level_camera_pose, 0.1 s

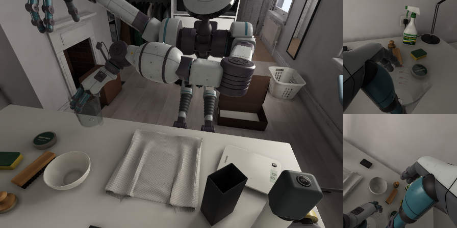R -347 127 646, 0 100 0, -19 0 -98, 119, tips 21 -14 152, 30 130 154, 6 130 155. L -363 436 667, -55 82 15, 27 0 96, 113, tips 9 10 151, 31 -125 152, 5 -122 154. Camera 613, 1 61 79, 100 -1 0
R413532412500600500481500402119t500500500i500500500m500500500 L409609417445582515527500596113t500500500i500500500m500500500

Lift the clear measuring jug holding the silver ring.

L415601414445583510518500598098t502475504i499517502m500513500
